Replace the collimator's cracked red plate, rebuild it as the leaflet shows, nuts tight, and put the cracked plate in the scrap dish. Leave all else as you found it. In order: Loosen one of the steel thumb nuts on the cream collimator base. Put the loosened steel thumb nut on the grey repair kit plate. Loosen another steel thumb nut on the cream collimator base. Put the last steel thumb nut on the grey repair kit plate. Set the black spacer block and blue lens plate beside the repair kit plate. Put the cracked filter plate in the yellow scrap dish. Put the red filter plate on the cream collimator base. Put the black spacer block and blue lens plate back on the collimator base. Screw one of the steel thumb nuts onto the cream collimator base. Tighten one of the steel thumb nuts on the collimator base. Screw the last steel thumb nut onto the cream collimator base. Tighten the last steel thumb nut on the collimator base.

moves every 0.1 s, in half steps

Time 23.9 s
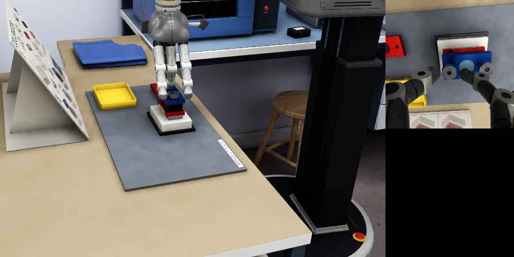C529 R488626550500600500511500401030t500472676i530616664m500526678r470615666e538483592

R500500500500606500500i500508494r500509492
R500500500500608500500r500508493
R499500502500606500500i500503498
R499500502500606500500r500507494e532508462
R500500500500608500500
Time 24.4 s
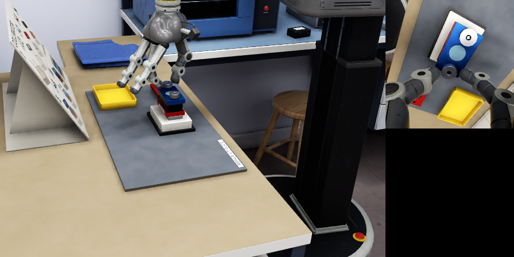C529 R487626550500600500420500440030t500472676i530624657m500526678r470619662e546484583

R502500501500608500500r500504497
R501500503500606500500r500504496
R499500502500606500500r500502498
R500500500500606500500r500502498
R501500498500606500500
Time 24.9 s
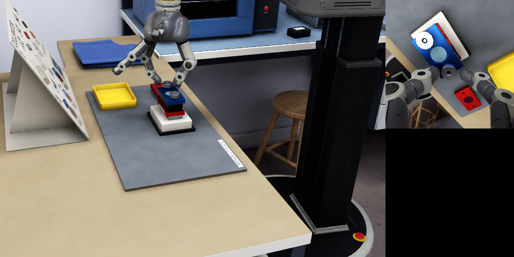C529 R487626550500600500408500539030t500472676i530625657m500526678r470624657e554488573

R502500501500606500500
R501500503500608500500e536528458
R500500500500608500500
R501500498500606500500
R500502500502606501500
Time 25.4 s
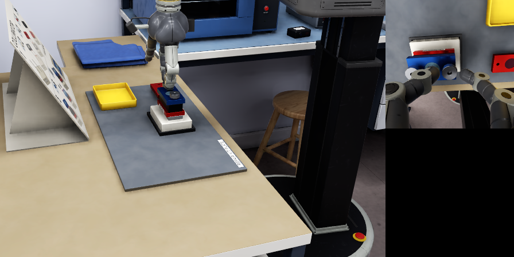C529 R488626550500600500488501599030t500472676i530625657m500526678r470625657e564495563

R501502503502606501500
R500500500500606500500
R500502500500606500500
R500502500500608500500
R500504500500600500500t500504500m500496500
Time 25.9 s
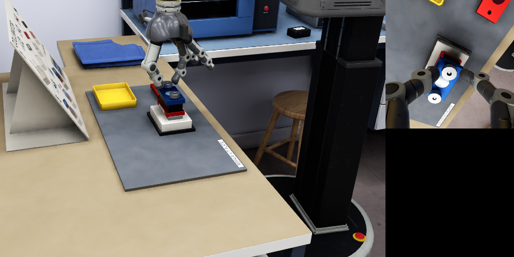C529 R488626550500600500580500560030t500472676i530625657m500526678r470625657e572506553

R500504500500560500500t500505500m500495500
Rt500505500m500495500
R499500502500502500500t500505500m500495500
Rt500502499m500497499r500499501
Rt500505498i500497502m500493497r500495504
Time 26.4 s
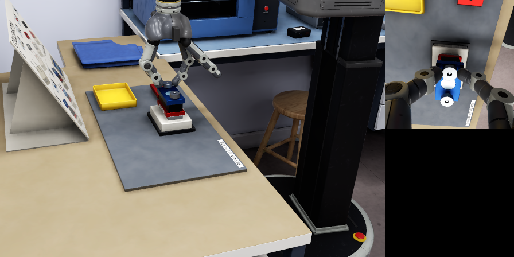C529 R488627550500600500593500536021t500477676i530625657m500521678r470625657e574509551

Rt500507497i500492506m500489495r500493506
R502500501500492500500i500492507m500489496r500493506
R502500501500452500500t500507498i500492506r500492506e491484509
R499500502500412500500i500492506r500492506
R499498502500394500500t500508498i500492506r500492506
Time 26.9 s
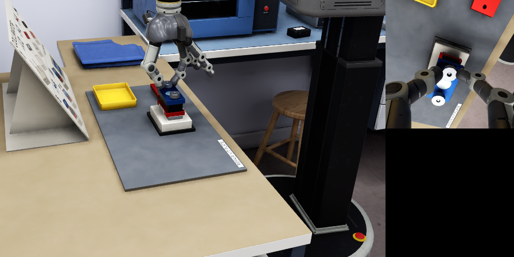C529 R488627550500600500574500567019t500477676i530614666m500520677r470614665e572506553

R499498502500392500500i500492505r500492505
R499500502500392500500i500492505r500492505
R499498502500394500500i500493504r500492505
R499498502500394500500i500493504r500492505
R499500502500392500500
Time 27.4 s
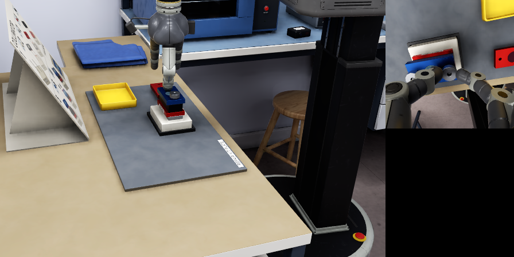C529 R488627550500600500480500598019t500477676i530603672m500520677r470603673e562494563

R500500500500392500500i500495503r500497502
R500498500500394500500e471478532
R500498500501394498500
R500500500500392500500i500499500r500501499
R500500500500392500500
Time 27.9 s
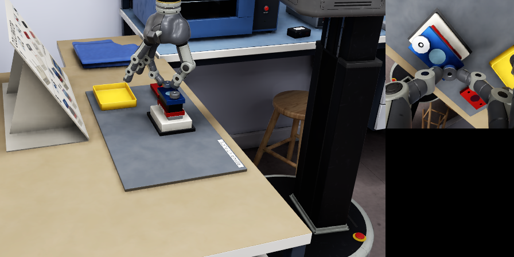C529 R488627550500600500405500531019t500478676i530598675m500520677r470600675e554488573

R500498500500394500500
R498500499501394498500i500498501r500499500
R500500500501392498500i500497501r500497501
R500498500498392499500e473492531
R500500500498394499500r500496501
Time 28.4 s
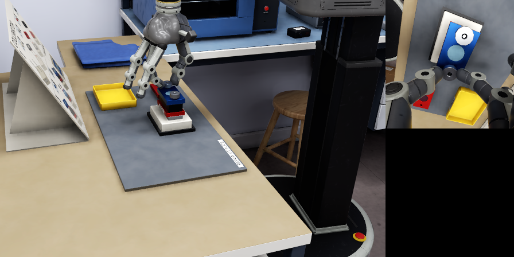C529 R488627550500600500425500434019t500477676i530595676m500520677r470598675e545484583

R500500500500394500500
R500500500500392500500
R500500500500392500500
R500498500500392500500
R500500500500394500500
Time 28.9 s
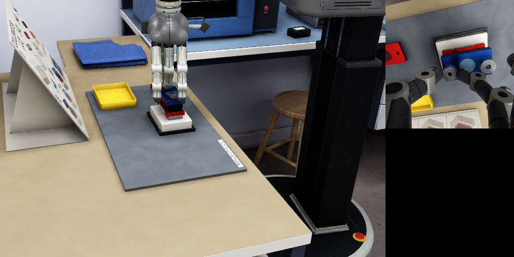C529 R488627550500600500520500402019t500478676i530595676m500520677r470595676e537483592

R502500501500394500500
R502500501500392500500
R500500500501394498500e478504527
R500500500501394498500
R502500501500400500500
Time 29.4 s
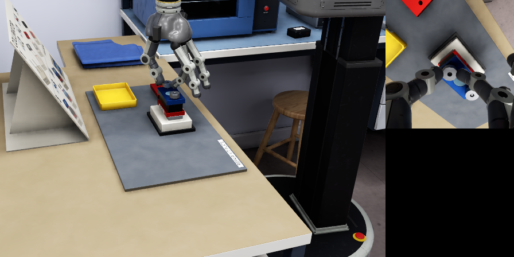C529 R488627550500600501595500468019t500478676i530595676m500520677r470595676e530484600

R502500501498440499500
R500500500500480500500t500506498m500492498r500499501
R500498500500498500500t500502499m500497499r500500501
R502496501500508500500t500499500m500501500r500500499
R502496501500548500500t500498500m500502500r500500499
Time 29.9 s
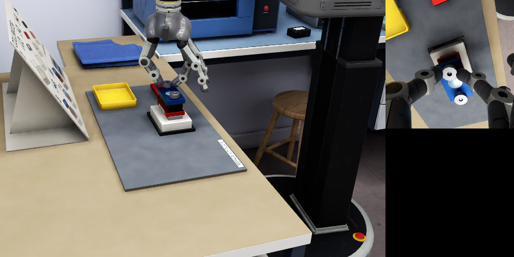C529 R488627550500600500600500493021t500477676i530595676m500521678r470595676e529485603

R500498500500588500500t500497500m500503500
R501498498500606500500t500496500m500503500r500501500
R500500500500610500500i500502499m500503500r500502499
R500500500500608500500t500497500i500504498m500502500r500504499e528496465
R500498500500606500500t500499500i500515492r500513493
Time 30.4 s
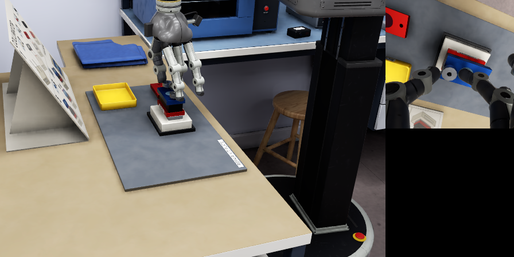C529 R488626550500600500551500414029t500472676i530596675m500525678r470597675e535483595

R498498499500606500500i500517490m500501500r500521488
R497500501500608500500i500516490r500520488
R499500502500608500500i500515489r500516489
R502500501500606500500i500511492r500509493
R502500501500606500500i500509493r500504496e532506462
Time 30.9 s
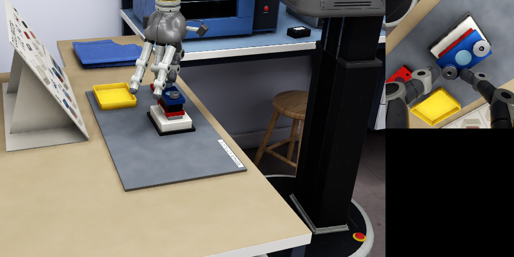C529 R488626550500600500451500413030t500472676i530619661m500526678r470621660e542483587

R500500500500608500500i500505496r500504496
R500500500502608501500r500504496
R499500502502606501500
R500500500500606500500i500501499
R500500500500608500500
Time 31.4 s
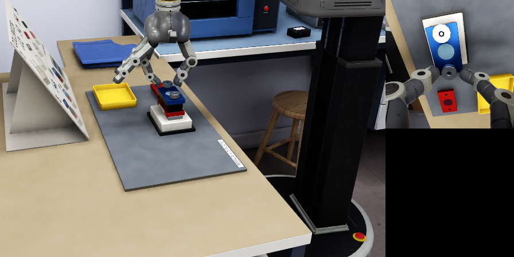C529 R488626550500600500400500499031t500472676i530624657m500526678r470621661e551486577

R499500502500606500500
R502500501500606500500
R502500501500608500500e537522460
R502502501500606500500
R500500500502606501500
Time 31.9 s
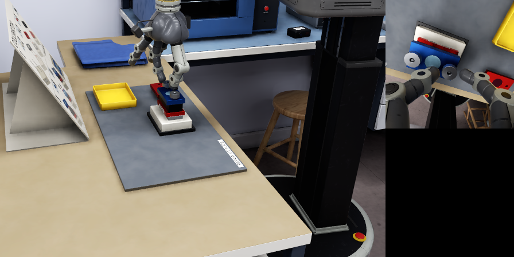C529 R488626550501600500449500586031t500472676i530625657m500526678r470621660e560492567

R499500502502606501500
R502500501500606500500
R502500501500606500500
R500500500502608501500
R500502500502608501500
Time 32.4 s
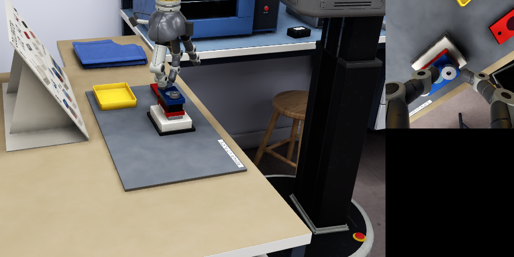C529 R488626550500600500548500588031t500472676i530625657m500526678r470621660e569501557

R500502500499606502500
R500502500499598502500t500505500m500496500r500504496e528546469
R500502500500560500500t500506500m500495500
R500504500500520500500
Rt500501500m500495500r500504496
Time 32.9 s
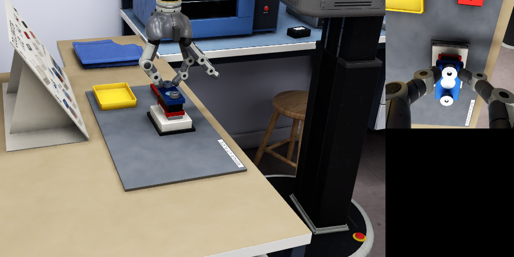C529 R488627550500600500593500536023t500476676i530625657m500522678r470620661e574510551

Rt500503499i500499501m500497499
Rt500506498i500495504m500493497r500502499
Rt500509497i500493506m500489496r500497502
Ri500492506r500493505
Rt500509497i500492506r500492506
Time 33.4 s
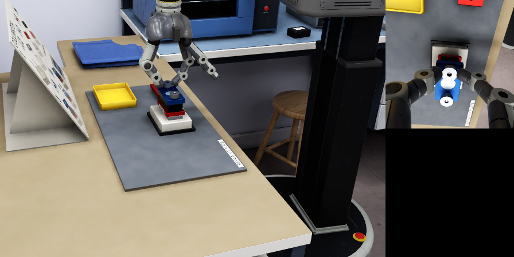C529 R488627550500600500593500537021t500476676i530619662m500521678r470617663e574510551

R500500500500474500500i500492506r500492506
R499498502500430500500i500492505r500492505
R499498502500402500500i500492505r500492505
R502498501500394500500i500492505r500492505
R502498501500392500500i500492505r500492505
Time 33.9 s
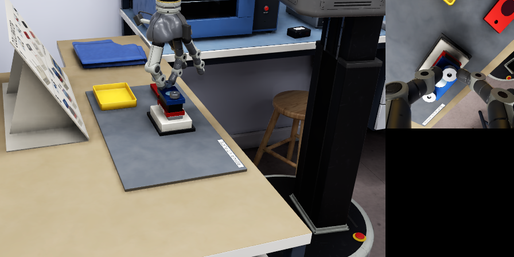C529 R488627550500600500551500586020t500477676i530607670m500520677r470606671e569501556

R500498500500392500500i500492504r500493504
R500498500500392500500i500491504
R502498501500392500500i500492504
R501498503500392500500e471474532
R499498502500394500500r500498501
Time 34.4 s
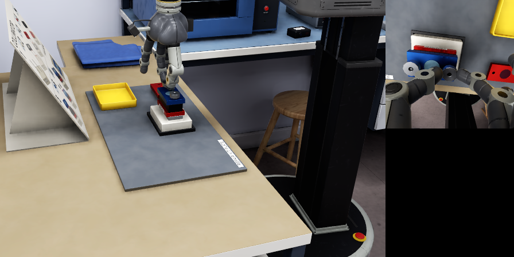C529 R488627550500600500450500587019t500477676i530595676m500520678r470599675e560492566

R499498502500394500500
R499498502501392498500
R499498502501392498500
R500498500500394500500
R500498500500394500500
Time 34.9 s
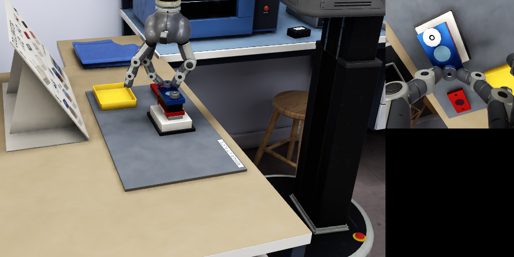C529 R488627550500600500400500501019t500477676i530594676m500520678r470597676e551486576

R499498502500392500500
R500498500498392499500
R500498500498392499500
R499498502500392500500e475496528
R500498500500394500500
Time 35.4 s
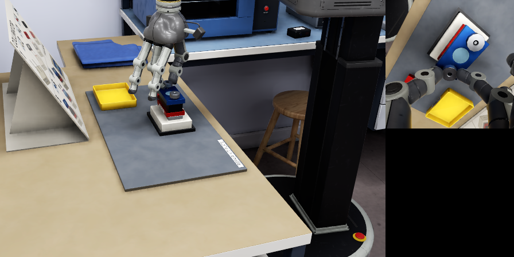C529 R488627550500600500449500414019t500477676i530594676m500520678r470597676e543484586

R500498500500394500500
R500498500500392500500
R500498500500392500500
R502500501500394500500
R502500501500394500500
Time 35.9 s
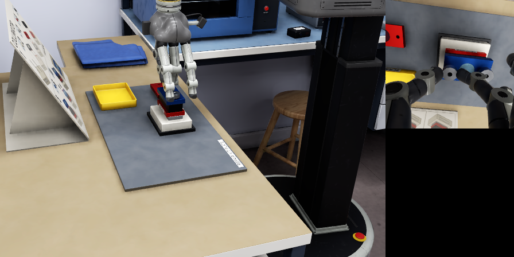C529 R488626550500600500549500413019t500478676i530594676m500520678r470597676e535483595

R500500500500392500500
R500500500500392500500e477506524
R500500500500394500500
R502498501500418500500
R502498501500462500500
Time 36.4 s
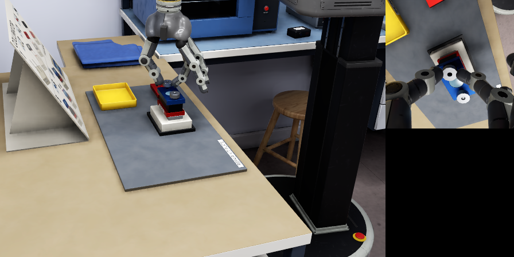C529 R488626550500600500600500491019t500478676i530594676m500520678r470597676e529484603

R500498500
R500496500
hold
hold
hold
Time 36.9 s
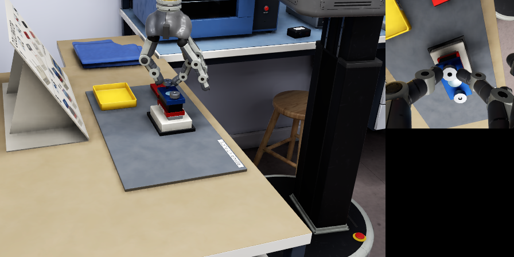C529 R488626550500600500600500494019t500478676i530594676m500520678r470597676e529484603

hold
R500484500
R503470495
R517468475
R534476450
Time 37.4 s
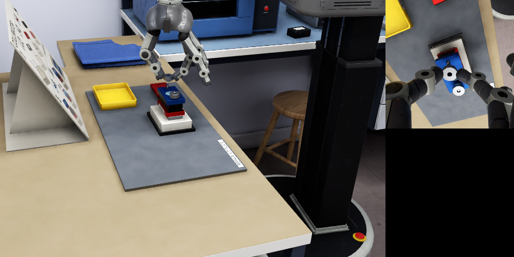C529 R489621548500600500600500494019t500478676i530594676m500520678r470597676e532482604

R547486427
R553496415
R555508411
R554522417
R539552439
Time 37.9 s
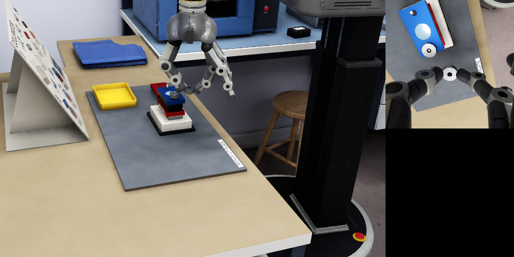C529 R503621526500600500600500494019t500478676i530594676m500520678r470597676e536486591

R523582462
R510594485
R503590499
R498570504
R499548502t500507498m500489496r500499500
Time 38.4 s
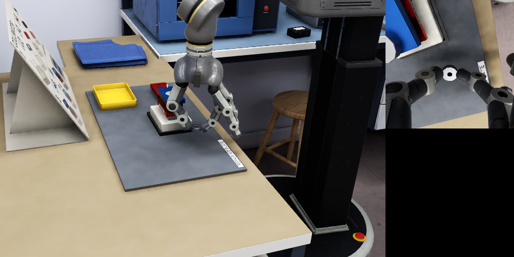C529 R506644521500600501600500494019t500478676i530594676m500520678r470597676e532500580

R499530502e500518487
R501518503
R500508500r500498500
hold
hold
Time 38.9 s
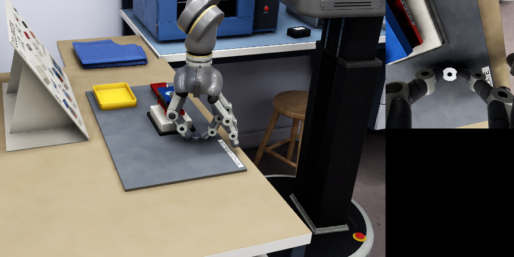C529 R506649521500600500600500494019t500478676i530594676m500520678r470594676e532503578

hold
Rt500503499m500495498
Rt500501500m500499500
Rt500498500m500501500
Rt500497500m500502500
Rt500496500m500504500
Rt500493500i500509496m500507500r500509496
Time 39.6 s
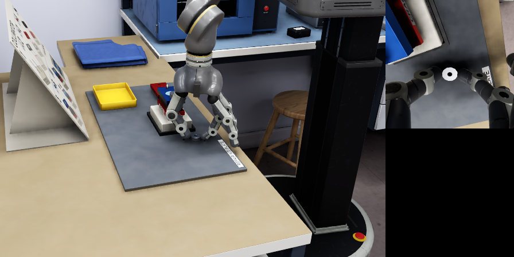C529 R506649521500600500600500494024t500475676i530594676m500523678r470594676e532503578

Ri500517491m500506500r500519490
Ri500517491r500518490
Ri500516490r500516490
Ri500514489r500513490
Ri500511491r500511491
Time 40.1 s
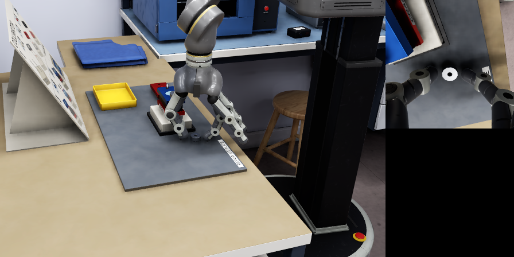C529 R506649521500600500600500494036t500469676i530616664m500529678r470617663e531503578

Ri500508493
Ri500505496r500504497
hold
Rr500501499
R499494502
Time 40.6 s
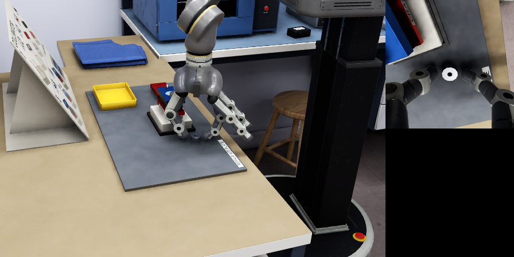C529 R506649521500600500600500494036t500469676i530625657m500529678r470624657e531503578

R499480502
R500470500500516500500
R502468501500544500500
R500468500500566500500
R500466500501578498500
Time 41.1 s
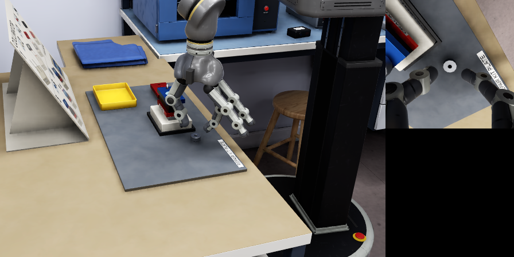C529 R506641521500600500591500458036t500469676i530625657m500529678r470624657e535497579

R500462500501584498500
R500462500500584500500
R500462500500584500500
R500464500500584500500
R499464502503582499500
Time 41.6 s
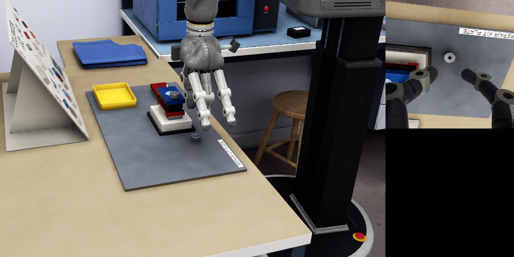C529 R506630521500600500531500405036t500469676i530625657m500529678r470624657e544490577

R498466504503582499500e538480490
R496468504500582500500e537482489
R494472508500584500500
R492476512500584500500
R489480513500582500500
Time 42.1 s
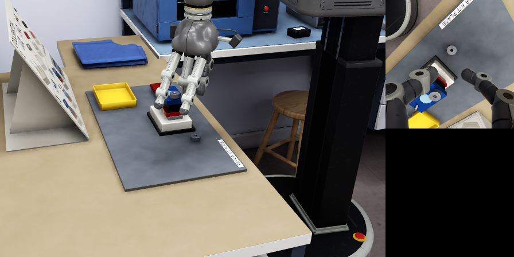C529 R505622523500600500452500412036t500469676i530625657m500529678r470624657e554486575

R486484515500582500500
R482488518500582500500
R481490520500582500500
R479494525500584500500
R474498530500584500500
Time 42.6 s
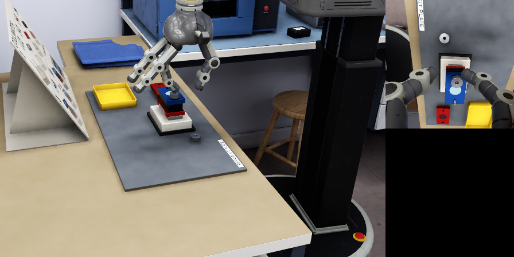C529 R499620529500600500403500475036t500469676i530625657m500529678r470624657e558485573

R469502536501582498500e512510486
R470502534500582500500e511514483
R477504524502582501500
R485504517502574501500
R492502507500558500500
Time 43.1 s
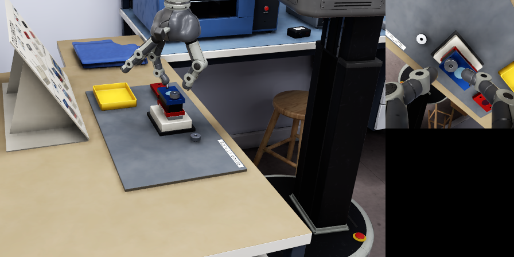C529 R493620535500600500412500548036t500469676i530625657m500529678r470625657e561488569

R498502504500536500500
R499502502500514500500
R500500500
hold
hold
R500510500
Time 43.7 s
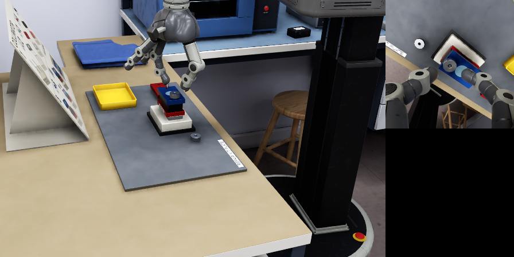C529 R493621536500600500418500558036t500469676i530625657m500529678r470624657e562489568

R497522501
R497526501
R500522500
R502516501
R500512500
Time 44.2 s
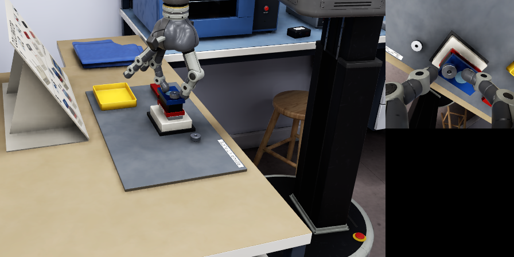C529 R493626536500600500418500557036t500469676i530625657m500529678r470624657e560492566

hold
hold
Rt500504500m500496500
Rt500508500m500493500
Rt500504499i500499501m500495499r500499502
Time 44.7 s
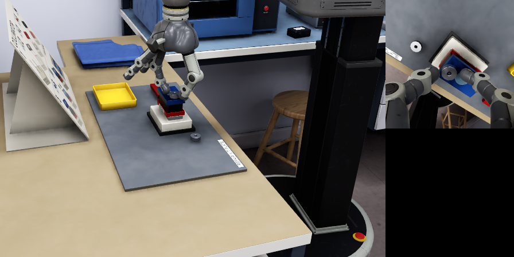C529 R493627536500600500418500558028t500473676i530625657m500525678r470625657e560493566

Rt500503500i500500499m500498500r500500501
Rt500505500m500496500
Rt500504500i500501499
Rt500505500m500496500
Rt500502499
Rt500506498i500495505m500491497r500499501
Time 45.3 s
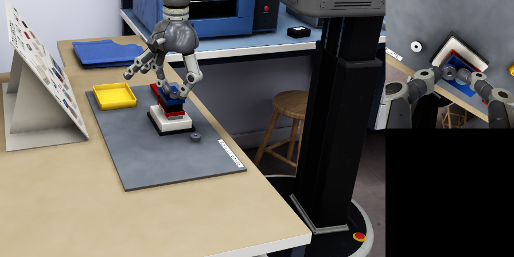C529 R493627535500600500418500558022t500476676i530625656m500522678r470623659e560493566

Rt500510496i500493506m500485494r500495504
Rt500511496i500493506m500483493r500491507
Rt500512496i500492506m500483494r500491507
Ri500492506r500492506
Ri500492506r500492505
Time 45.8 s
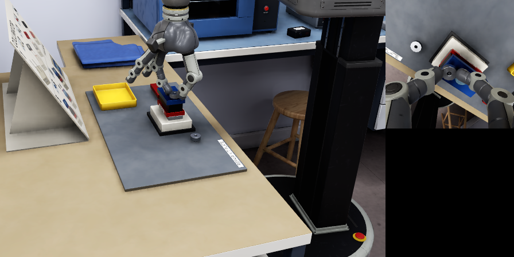C529 R493627536500600500418500558019t500477676i530615665m500520677r470614666e560493566

Ri500492505r500492505
R500500500500496500500i500492505r500492505
R500500500499472502500i500492505r500492505
R499500502499444502500i500492505r500492504
R499500502500434500500
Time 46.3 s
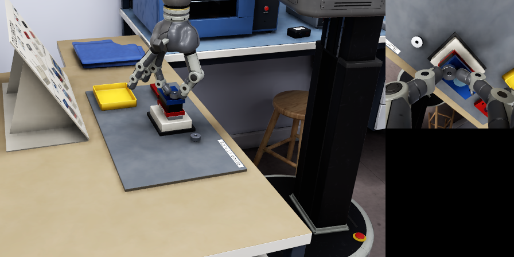C529 R493627536500600500408500538019t500478676i530604672m500520678r470601674e558491568

R500502500500432500500
R500500500500432500500i500498501r500496502
R500500500500438500500
R500502500500462500500
hold
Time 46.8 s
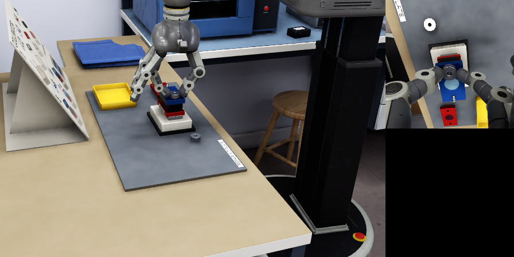C529 R493627535500600500401500483019t500478676i530599675m500520678r470595676e553489573

hold
R500500500500454500500i500499500m500484494r500499500
R500500500500408500500e476494522
R500500500500394500500
R500500500500392500500t500510497i500497501m500485495
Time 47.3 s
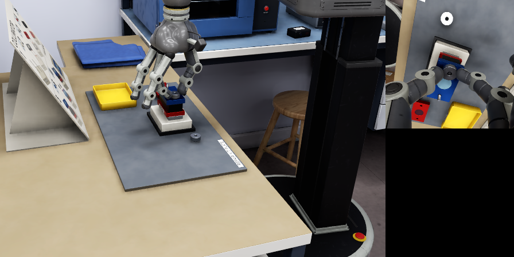C529 R493627535500600500425500434019t500478676i530598675m500520678r470594677e549488577

R500500500500392500500m500486495
R500500500500394500500i500497501
R500500500500392500500
R500500500500392500500
R500500500500394500500
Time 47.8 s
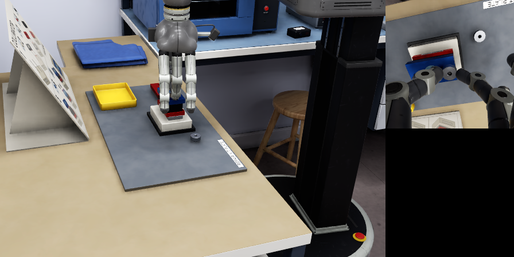C529 R493627535500600500520500402019t500478676i530595676m500520678r470594676e540487586

R500500500500394500500e473502522
R500500500500392500500
R500500500500392500500
R500500500500394500500
R500500500500402500500
